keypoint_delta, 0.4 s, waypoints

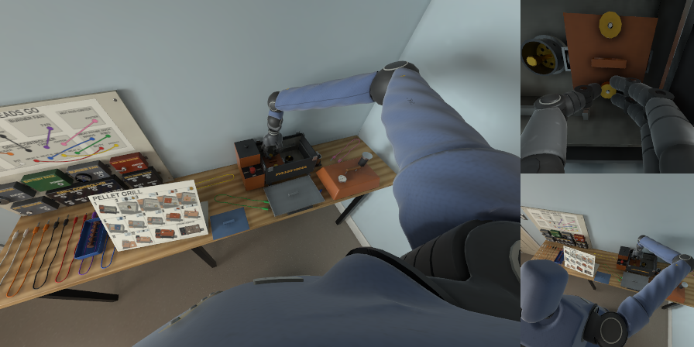R 66 785 764, -2 100 6, -96 -1 -27, 13, tips 0 -21 176, 15 13 177, -15 17 178. Base. Head -14 52. Camera 852, 0 79 62, 100 0 0

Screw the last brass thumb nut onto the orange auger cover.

R500500500487500495512499505t500519492i500489496m500483494 B500500500
